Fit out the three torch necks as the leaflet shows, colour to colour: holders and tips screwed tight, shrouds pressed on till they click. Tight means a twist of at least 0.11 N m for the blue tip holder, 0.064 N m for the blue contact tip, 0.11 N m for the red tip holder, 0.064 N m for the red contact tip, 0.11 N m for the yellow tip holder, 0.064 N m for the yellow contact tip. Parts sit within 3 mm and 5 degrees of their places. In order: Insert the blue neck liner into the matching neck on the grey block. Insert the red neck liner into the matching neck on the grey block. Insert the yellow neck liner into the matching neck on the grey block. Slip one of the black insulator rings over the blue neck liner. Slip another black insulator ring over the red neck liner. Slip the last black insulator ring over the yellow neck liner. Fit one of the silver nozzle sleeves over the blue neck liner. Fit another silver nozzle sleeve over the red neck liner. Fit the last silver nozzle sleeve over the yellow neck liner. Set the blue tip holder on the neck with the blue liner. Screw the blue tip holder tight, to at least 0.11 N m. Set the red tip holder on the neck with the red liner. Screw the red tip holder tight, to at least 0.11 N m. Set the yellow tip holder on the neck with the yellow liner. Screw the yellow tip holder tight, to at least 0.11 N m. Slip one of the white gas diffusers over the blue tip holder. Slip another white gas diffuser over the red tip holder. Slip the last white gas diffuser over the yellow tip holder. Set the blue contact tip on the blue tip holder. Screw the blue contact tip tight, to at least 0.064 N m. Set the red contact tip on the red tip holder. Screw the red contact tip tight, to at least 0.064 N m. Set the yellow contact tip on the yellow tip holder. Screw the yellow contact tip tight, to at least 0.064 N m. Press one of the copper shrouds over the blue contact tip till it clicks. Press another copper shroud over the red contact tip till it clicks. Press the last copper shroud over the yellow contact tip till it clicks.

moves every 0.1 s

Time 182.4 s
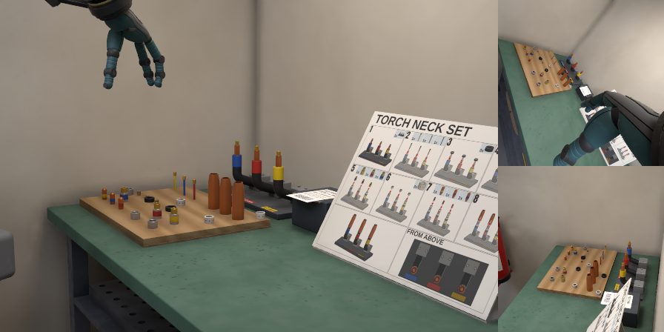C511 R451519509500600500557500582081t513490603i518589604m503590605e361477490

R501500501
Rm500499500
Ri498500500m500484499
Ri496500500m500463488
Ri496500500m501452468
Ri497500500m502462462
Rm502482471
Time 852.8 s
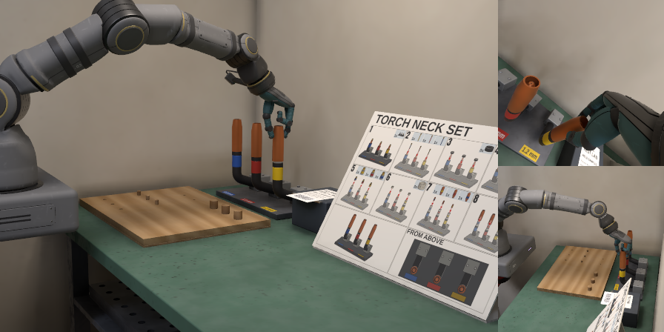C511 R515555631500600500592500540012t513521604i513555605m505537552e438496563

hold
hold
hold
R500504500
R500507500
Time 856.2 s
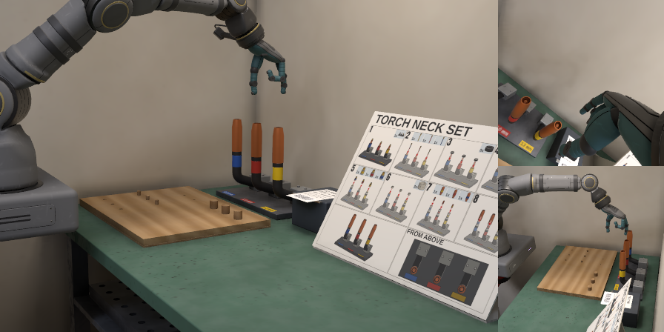C511 R509529627500600500592500540040t513503605i512575606m505537562e431486558

hold
hold
hold
hold
hold
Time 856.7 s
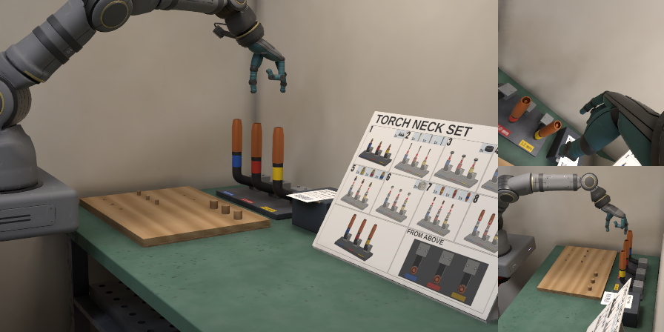C511 R509529627500600500592500540040t513503605i512575606m505537562e431486558

hold
hold
hold
hold
hold
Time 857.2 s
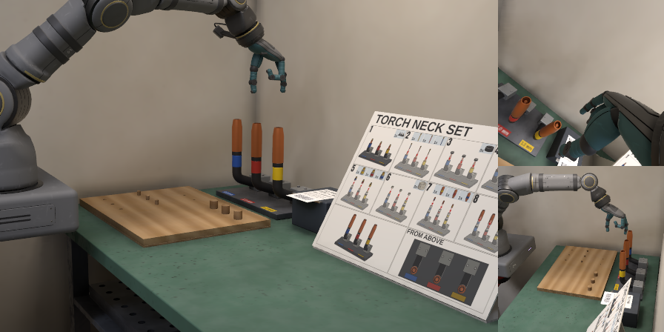C511 R509529627500600500592500540040t513503605i512575606m505537562e431486558

done
